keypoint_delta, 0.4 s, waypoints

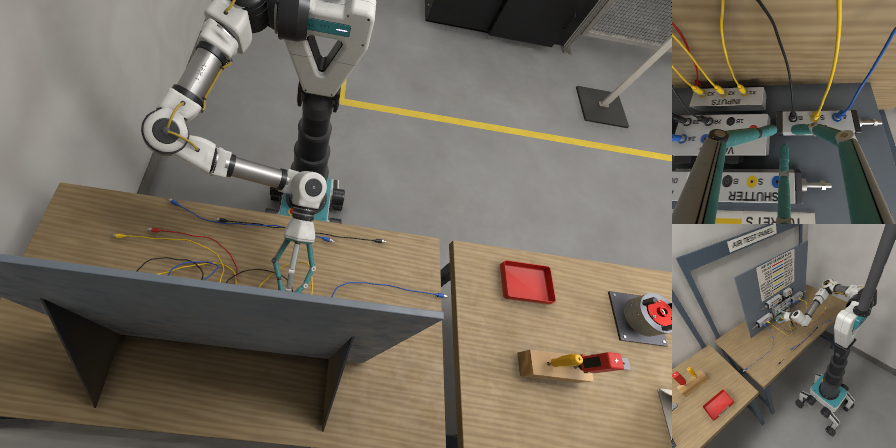R 5 993 277, -13 53 -84, 82 -43 -39, 25, tips 0 -19 200, 17 10 200, -17 10 199. Base. Camera 1964, 12 89 44, 99 -13 0

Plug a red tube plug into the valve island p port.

R427499542430520568410520529t500500500i500500500m500500500 B500500500
